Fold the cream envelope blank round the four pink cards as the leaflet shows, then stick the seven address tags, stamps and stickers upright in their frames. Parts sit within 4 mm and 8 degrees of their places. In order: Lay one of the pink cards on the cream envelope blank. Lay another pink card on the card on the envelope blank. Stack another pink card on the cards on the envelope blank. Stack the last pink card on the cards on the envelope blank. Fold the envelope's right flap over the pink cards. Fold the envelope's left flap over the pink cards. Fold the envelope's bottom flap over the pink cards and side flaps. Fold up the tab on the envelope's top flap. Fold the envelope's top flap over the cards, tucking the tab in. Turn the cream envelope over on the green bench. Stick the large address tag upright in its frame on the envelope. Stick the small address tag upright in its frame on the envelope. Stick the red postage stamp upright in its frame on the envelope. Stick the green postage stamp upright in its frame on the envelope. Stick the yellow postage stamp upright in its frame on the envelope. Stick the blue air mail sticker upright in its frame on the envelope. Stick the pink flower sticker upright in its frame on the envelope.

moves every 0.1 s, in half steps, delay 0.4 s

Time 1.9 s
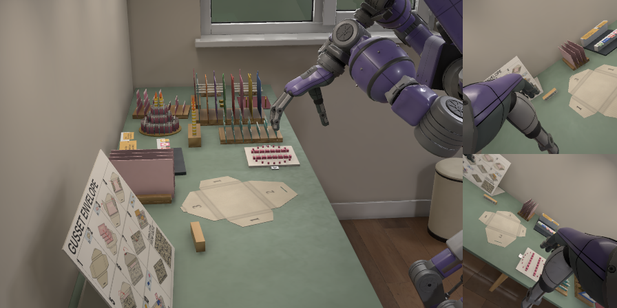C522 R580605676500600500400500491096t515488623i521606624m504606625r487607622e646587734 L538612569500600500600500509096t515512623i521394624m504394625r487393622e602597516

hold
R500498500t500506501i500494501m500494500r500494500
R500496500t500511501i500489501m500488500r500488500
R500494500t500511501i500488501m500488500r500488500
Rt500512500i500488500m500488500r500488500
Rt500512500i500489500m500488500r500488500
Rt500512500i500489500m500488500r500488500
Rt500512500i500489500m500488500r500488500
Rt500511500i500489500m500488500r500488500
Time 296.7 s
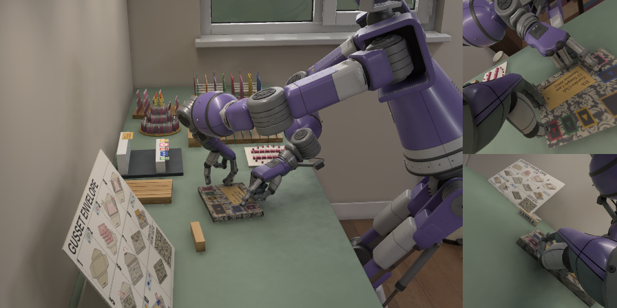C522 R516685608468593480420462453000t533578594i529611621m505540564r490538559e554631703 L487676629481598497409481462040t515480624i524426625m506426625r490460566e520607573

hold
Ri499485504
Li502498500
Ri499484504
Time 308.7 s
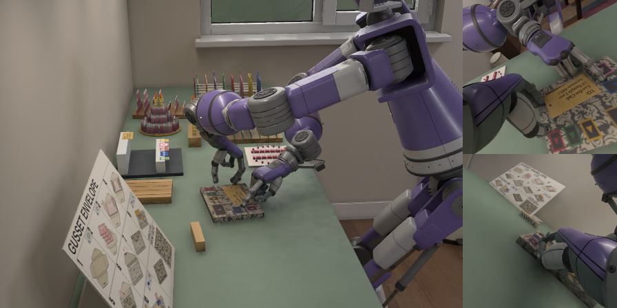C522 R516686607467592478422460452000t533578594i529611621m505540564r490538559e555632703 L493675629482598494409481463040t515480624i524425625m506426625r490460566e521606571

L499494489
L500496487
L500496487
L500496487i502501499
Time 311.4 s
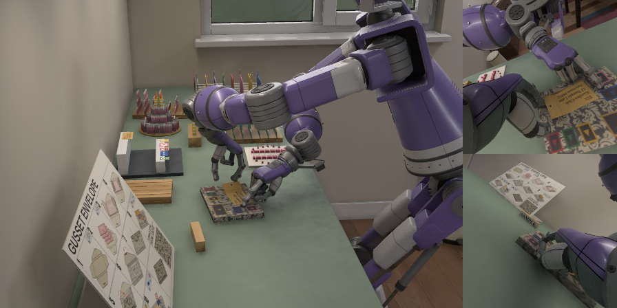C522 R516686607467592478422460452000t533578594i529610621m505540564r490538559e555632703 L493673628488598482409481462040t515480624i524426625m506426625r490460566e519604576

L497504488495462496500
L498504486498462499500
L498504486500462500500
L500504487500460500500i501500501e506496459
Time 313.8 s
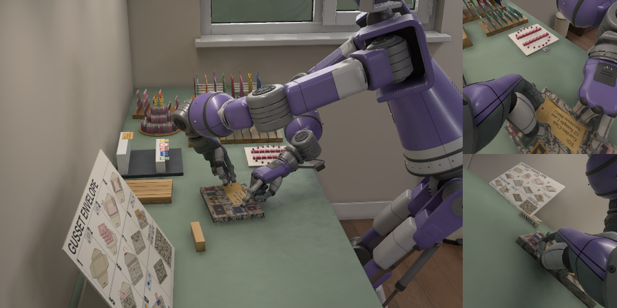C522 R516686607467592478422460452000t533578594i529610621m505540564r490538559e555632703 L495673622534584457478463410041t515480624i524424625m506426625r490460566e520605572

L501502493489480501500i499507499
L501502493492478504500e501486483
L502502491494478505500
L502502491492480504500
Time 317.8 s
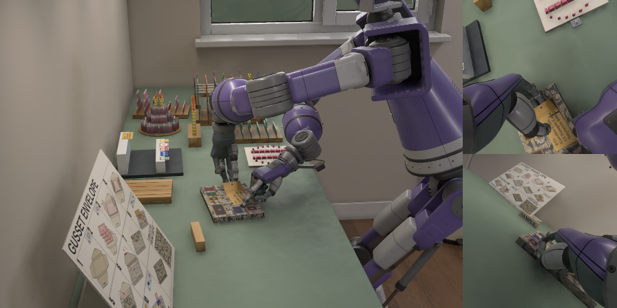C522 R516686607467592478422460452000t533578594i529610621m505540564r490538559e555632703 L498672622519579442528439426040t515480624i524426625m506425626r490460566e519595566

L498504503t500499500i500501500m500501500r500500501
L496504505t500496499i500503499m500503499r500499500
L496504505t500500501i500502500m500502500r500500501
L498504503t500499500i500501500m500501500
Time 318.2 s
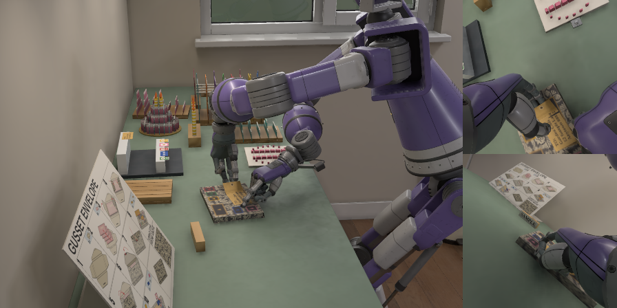C522 R516686607467592478422460452000t533578594i529610621m505540564r490538559e555632703 L498672622519579442528439426038t515479624i524426625m506426626r490460566e519595567

L498504503t500495499i500502500m500502500r500500498
L498506503t500497500i500503500m500504500r499500500
L496506505t500497500i500504500
Lt500498500i500504500m500504500r500500501
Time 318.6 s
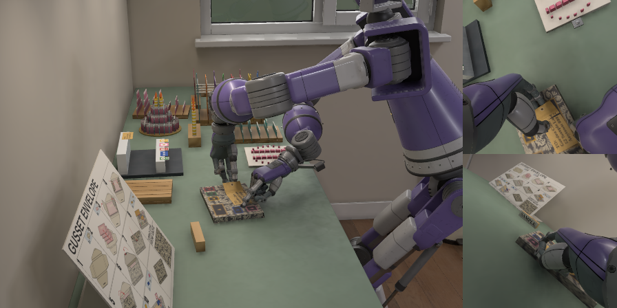C522 R516686607467592478422460452000t533578594i529610621m505540564r490538559e555632703 L498673623519579442528439426031t515475624i523430625m506429625r490460566e519596567

L496504502t500497500i500504500m500504500
L496504502t500497500i500504500m500504500
L496504505i500501500m500501500
L496504505t499500500i500501500m500501500
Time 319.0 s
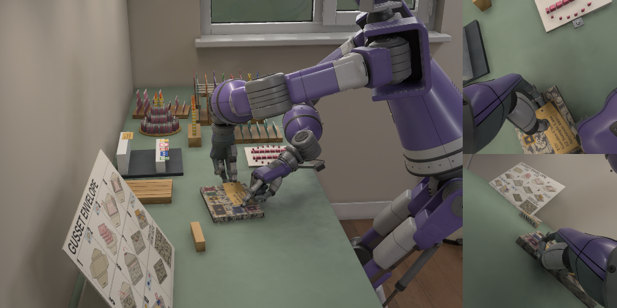C522 R516686607467592478422460452000t533578594i529610621m505540564r490538559e555632703 L498674624519579442528439426024t515472624i523433625m506433625r489460566e519596568

L498504503t500497500i500504500m500504500
L496504502
L496504505t500496500i500504500m500505500
L496504505t500496500i500504500m500504500
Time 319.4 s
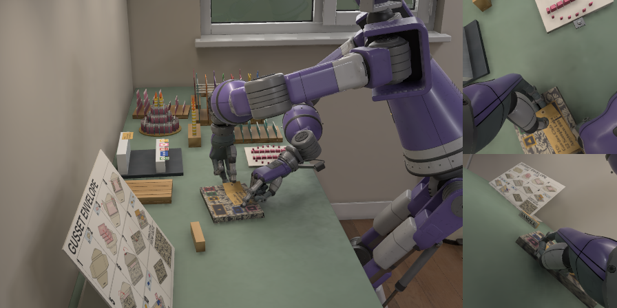C522 R516686607467592478422460452000t533578594i529610621m505540564r490538559e555632703 L497674625519579442528439426018t515469624i523437625m506436625r490460566e518596569

L498504503i500504500m500505500
L496504502t500496500i500505500m500505500
Ri495471506 L496504502t500496500i500505500m500505500
Lt500496500i500505500m500505500
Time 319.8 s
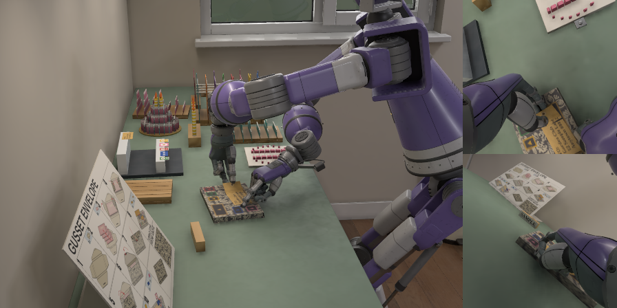C522 R516686607467592478422460452000t533578594i529610621m505540564r490538559e555632703 L497675626519579442528439426010t515466624i524441625m506441625r490460566e518597570

Lt500496500i500504500
Lt500498499i500501499m500501499
Lt500494498i499502499m500503498r500500498
Lt501489496i499504498m499505497r500500497
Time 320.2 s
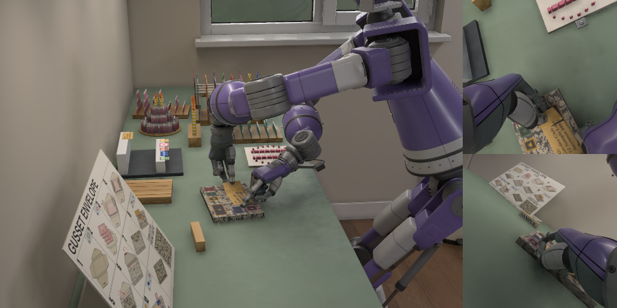C522 R516686607467592478422460452000t533578594i529610621m505540564r490538559e555632703 L497675626519579442528439426000t515462624i524446626m506447625r490460566e518597571

Lt501488496i499505498
Ri495471505 Lt501488496i499506498m499506497r500500497
Lr500500497
hold
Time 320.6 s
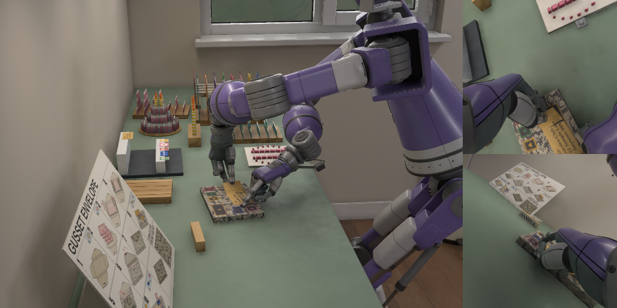C522 R516686607467592478422460452000t533578594i529611621m505540564r490538559e555632703 L497675626519579442528439426000t515461624i524448625m506448625r490460565e518597571

Ri495470505 L498498499504500501500r500500497
L498496499508500503500
L500496497508500503500
L500496497509500502500r500499498
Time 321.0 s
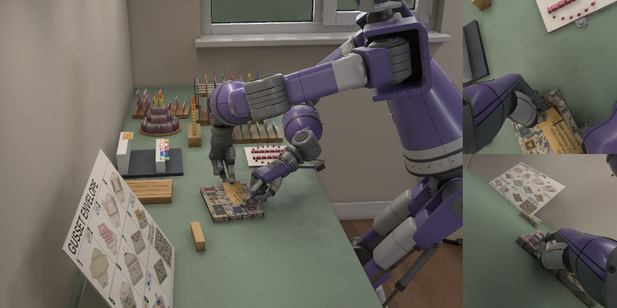C522 R516686607467592478422460452000t533578594i529610621m505540564r490538559e555632703 L497675626519579442528439426000t515460624i524449625m506448625r490460562e518597571

L500496497509500502500
L500496497509500502500
L500496497508500503500r500499498
L498498499506500502500
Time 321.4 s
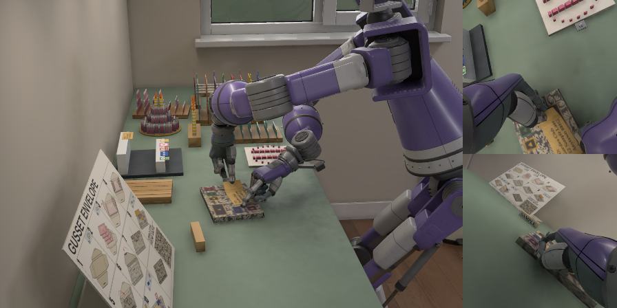C522 R516686607467592478422460452000t533578594i529610621m505540564r490538559e555632703 L497674626518582446529443423000t515460624i524449625m506448625r490460559e519597568

L498500499
hold
hold
L498498499503500500500
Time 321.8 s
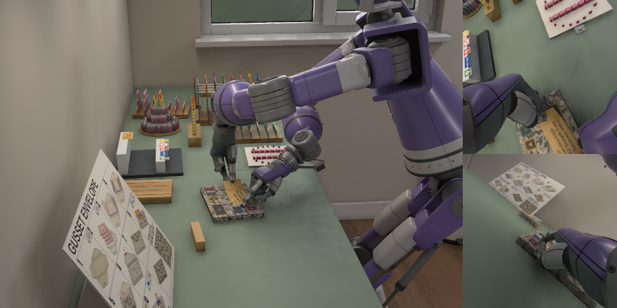C522 R516686607467592478422460452000t533578594i529610621m505540564r490538559e555632703 L497673625516585450530448420000t515460624i524449625m506448625r490458557e520597564

L498494499504500501500
L500492497e501488493
Ri495471505 L500492497
L498494499498500499500
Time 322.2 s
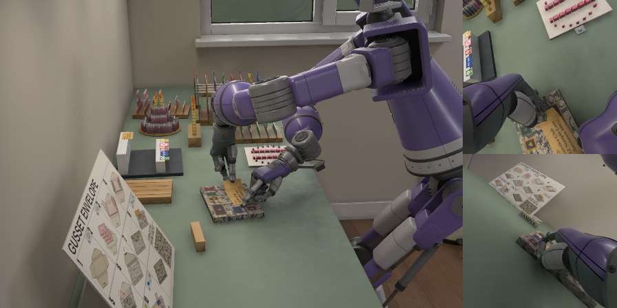C522 R516686607467592478422460452000t533578594i529610621m505540564r490538559e555632703 L497673625516586452530449419000t515460624i524449625m506448625r490458556e521597563

L498496499496500499500
L497496500494500498500
L498496499492500497500
L497498500491500495500
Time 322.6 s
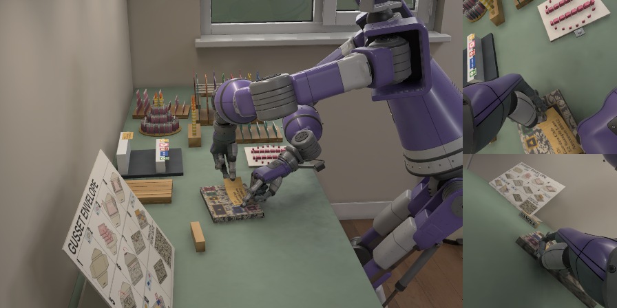C522 R516686607467592478422460452000t533578594i529610621m505540564r490538559e555632703 L497671625515587453531451419000t515460624i524449625m506448625r490458556e521595561

L497498500491500495500
L497500500492500497500
L497498500494500498500
hold
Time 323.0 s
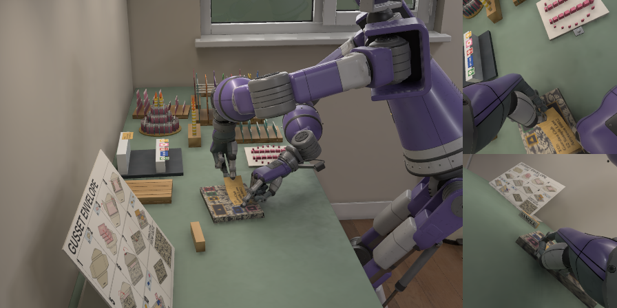C522 R516686607467592478422460452000t533578594i529610621m505540564r490538559e555632703 L497670624517584449530446421000t515460624i524449625m506448625r490458556e520594563

L499498502
L499496502
L497496500
L497496500
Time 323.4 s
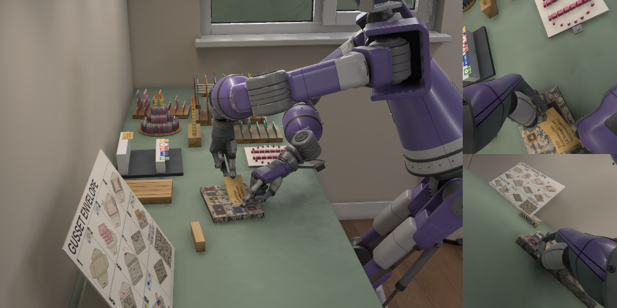C522 R516686607467592478422460452000t533578594i529610621m505540564r490538559e555632703 L497670624519581445529442424000t515460624i524449625m506448625r490458556e519594566

hold
Li498506497r500499500
L498500503
hold
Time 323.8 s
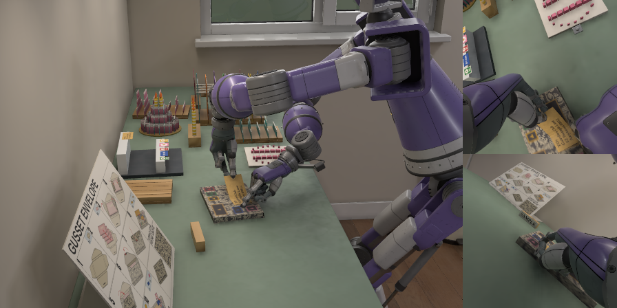C522 R516686607467592478422460452000t533578594i529610621m505540564r490538559e555632703 L498669624519581445529442424000t515460624i524449625m506448625r490458556e519593566

L498498503502500501500
L499494502504500501500
L497492500506500502500
L497494500
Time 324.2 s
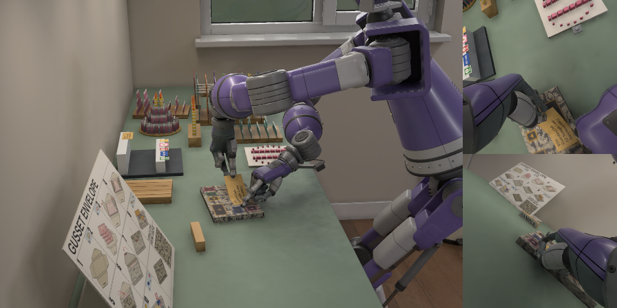C522 R516686607467592478422460452000t533578594i529610621m505540564r490538559e555632703 L498669624519581445529442424000t515460624i524449625m506448625r490457556e519593566

L498498499504500501500
L498498499504500501500
L500498497
L498500499
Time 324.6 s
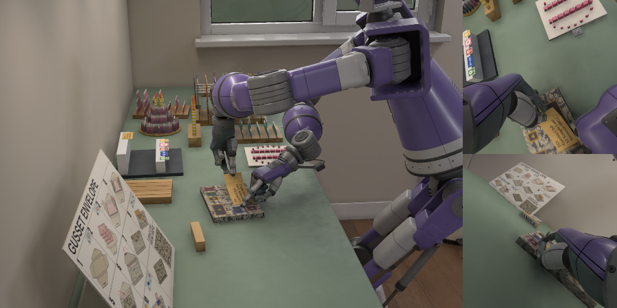C522 R516686607467592478422460452000t533578594i529610621m505540564r490538559e555632703 L498668624517583447529444422000t515460624i524449625m506448625r490457556e520593564

hold
hold
L500500500497500498500
L500500500494502498500
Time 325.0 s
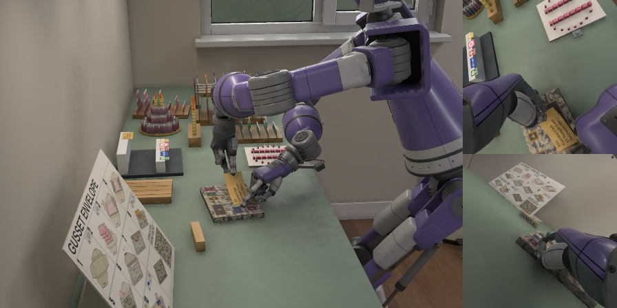C522 R516686607467592478422460452000t533578594i529610621m505540564r490538559e555632703 L498667624517584449530446421000t515460624i524449625m506448625r490457556e520593563

L499500502488504496500
L500500503484504495500
L502500501481504495500
L502500501479506494500
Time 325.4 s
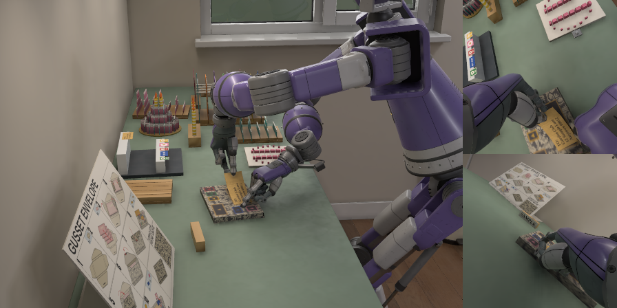C522 R516686607467592478422460452000t533578594i529610621m505540564r490538559e555632703 L498667624518583448529445422000t515460624i524449625m506448625r490457556e520593563

L502504501479506494500
L502506504481506495500
L502508501484504495500
L502506501488504496500
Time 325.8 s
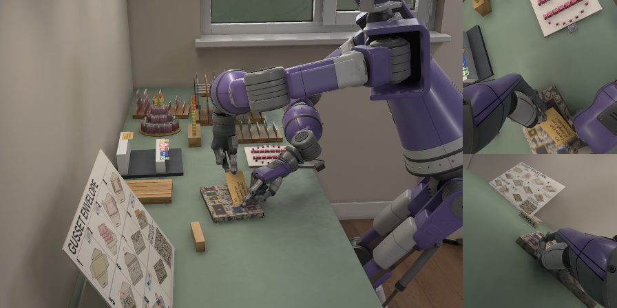C522 R516686607467592478422460452000t533578594i529610621m505540564r490538559e555632703 L499666624518576437525435428000t515460624i524449625m506448625r490457556e518592569

L500506500491502498500
hold
hold
hold
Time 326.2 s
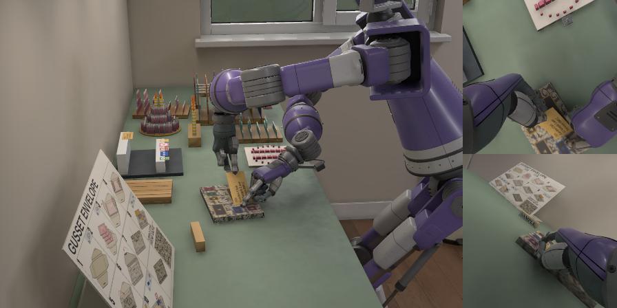C522 R516686607467592478422460452000t533578594i529610621m505540564r490538559e555632703 L499667624519566428520425437000t515460624i524449625m506448625r490457556e516593576

hold
L498506503497502498500
L496510505494502498500
L497514508494502498500
L495516506494502498500
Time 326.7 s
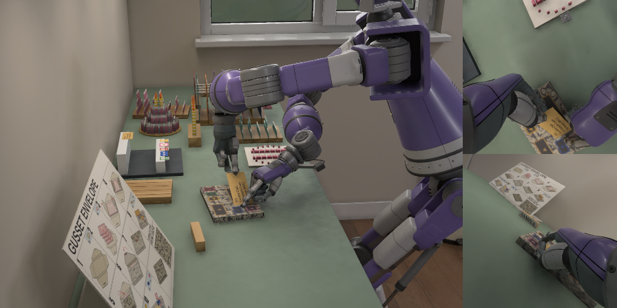C522 R516686607467592478422460452000t533578594i529610621m505540564r490538559e555632703 L500667624518564426519423439000t515460624i524449625m506448625r490457556e515593579

L497518508494500498500
L497518508496500499500
L496518505
L498518503
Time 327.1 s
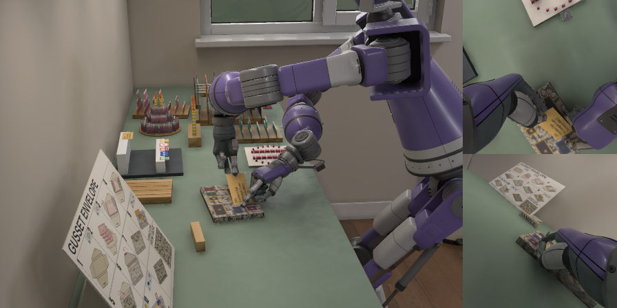C522 R516686607467592478422460452000t533578594i529610621m505540564r490538559e555632703 L499669625518561423517421441000t515460624i524449625m506448625r490457556e515594582

L496516502
L498516503
L499514502e499500507
L497512500
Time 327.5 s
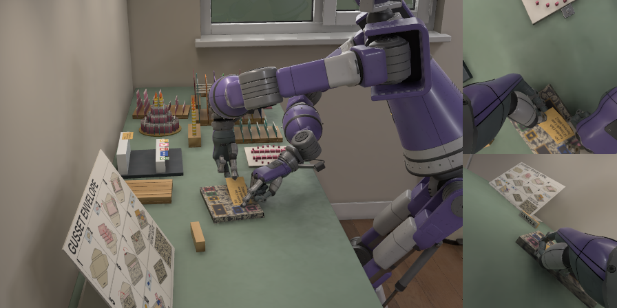C522 R516686607467592478422460452000t533578594i529610621m505540564r490538559e555632703 L499672626519559421517419443000t515460624i524449625m506448625r490457556e515596586

L497508500
hold
hold
hold
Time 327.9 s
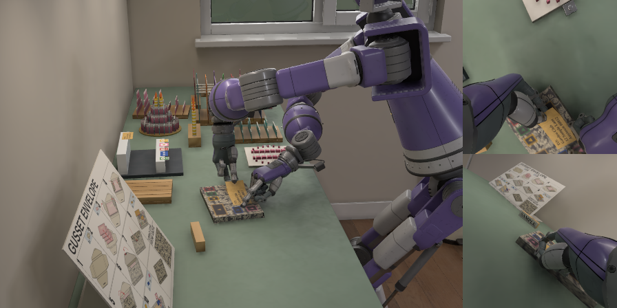C522 R516686607467592478422460452000t533578594i529610621m505540564r490538559e555632703 L499675626518559421517419443000t515460624i524449625m506448625r490457556e515598587

R500526510
R501522508
R502516507e487490490
R502510507
R503504505
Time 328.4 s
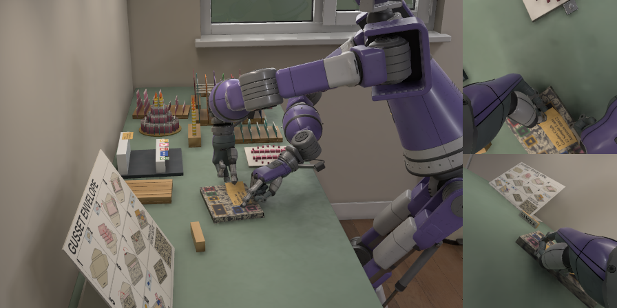C522 R516686607467592478422460452000t533578594i529610621m505540564r490538559e555632703 L499676626518559422517419443000t515460624i524449625m506449625r490457556e515598587

R505500504i496474505
R505496504
R505494506i497481503
R502494517i498486502
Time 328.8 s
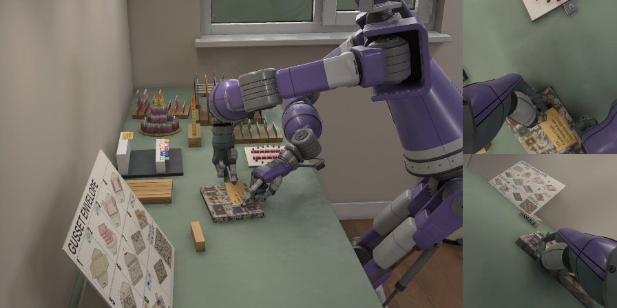C522 R516685607468592479421462452000t533578594i528607622m505540564r490538559e554631703 L499676626518559422517419443000t515460624i524449625m506449625r490457556e515598587

R498494526i499491501
R494498533i500497500e498484526
R493504535i500500499e501486528
R495508529i501504499e503494522 Lt501487495i498505498
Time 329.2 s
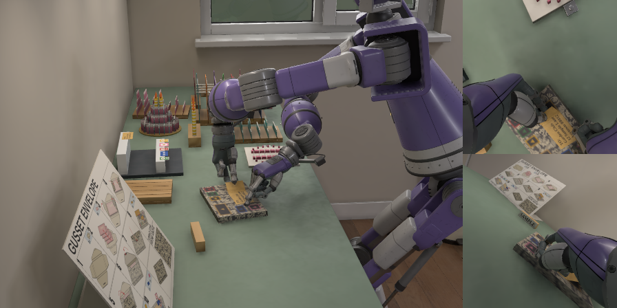C522 R517682607469593481420464452000t533578594i526595626m505540564r490538559e553629703 L499676627519559422517420443000t515460624i524449625m506449625r490457556e515598587

R497512520e506500515
R499516512i501506499e505504506
R498518506i500506499e504504501
R496522505i500506499
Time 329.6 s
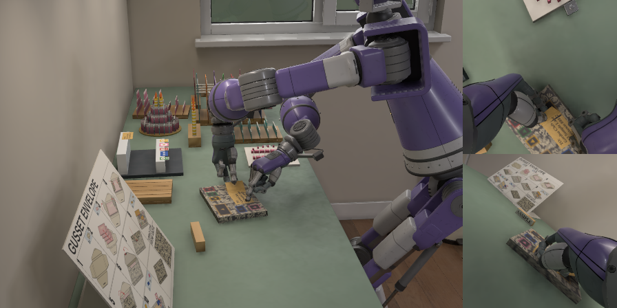C522 R516682613470594482420465452000t533578594i526590626m505540564r490538559e553627708 L498676627519559422517420443000t515460624i524449625m506449625r490457556e515598587

R496522505i499504499
Ri499501500
Ri499500500
Ri499500501
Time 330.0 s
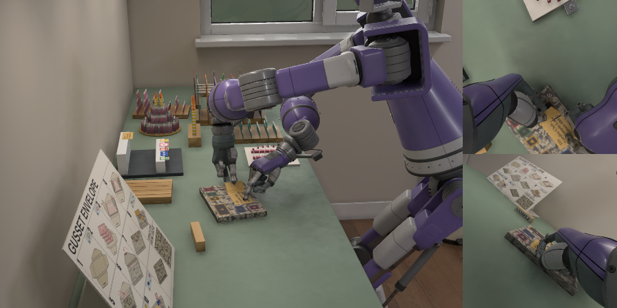C522 R516683616470594481420465452000t533578594i528600624m505540564r490538559e554627710 L498676627518559422517419443000t515459624i523448625m506449625r490457556e515598587

Ri499500500
Ri499501500 Lt501491497i500504499m500504498
L501500498t500497499i500501499m500502499
R496510502 L502496497t500501500i500499500m500499500
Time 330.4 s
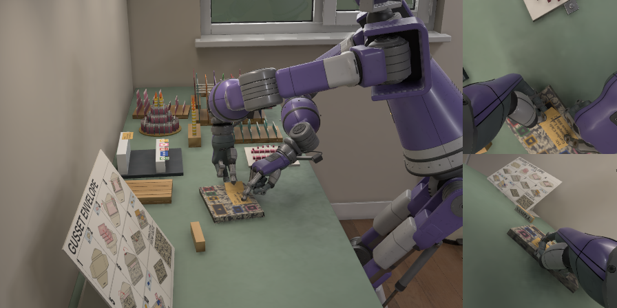C522 R516684616469593480420464452000t533578594i529606622m505540564r490538559e555628711 L498676626518559422517419443000t514459624i523449625m506448625r490457556e515598587

L501494496t500501500
L500494497
L498494499i500499500m500499500
L500494500t500502500i500498500m500497500
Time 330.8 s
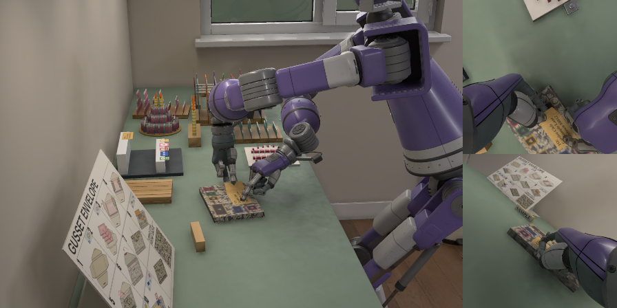C522 R516685616470593481420464452000t533578594i529609621m505540564r490538559e555628711 L498676626518559422517419443000t514460624i523448625m506448625r490457556e515598587

L499496504t501508500i500490500m500489500r500501503
Ri498496502 L498496506i500489499m500488499r500501505
L497498510i500489499m500489499r500501505
L496498512m501494500r500501506
